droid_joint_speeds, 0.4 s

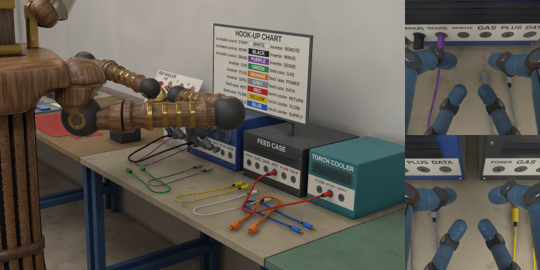R joints 41 92 -93 125 -132 83 43, 731 -97 152, 66 0 -75, -53 -71 -47, 47, tips 0 -42 179, 42 0 179, 0 25 179, -25 0 179. L joints 40 95 -95 124 -131 81 45, 732 93 152, 67 0 -75, 53 -71 47, 47, tips 0 42 179, 42 0 178, 0 -25 179, -25 0 179. Torso joints 202. Base. Camera -701 -1925 821, 58 77 -26, 80 -60 1

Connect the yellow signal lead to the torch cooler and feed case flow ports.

[-0.01, -0.01, -0.01, -0.03, 0.00, -0.02, -0.02, 0.76, 0.000, 0.000, 0.000, 0.000, 0.000, 0.000, 0.000, 0.000, 0.000, 0.000, 0.000, 0.000, 0.00, -0.01, -0.01, -0.03, 0.00, -0.02, -0.02, 0.76, 0.000, 0.000, 0.000, 0.000, 0.000, 0.000, 0.000, 0.000, 0.000, 0.000, 0.000, 0.000, 0.000, -0.007, 0.000, 0.000]
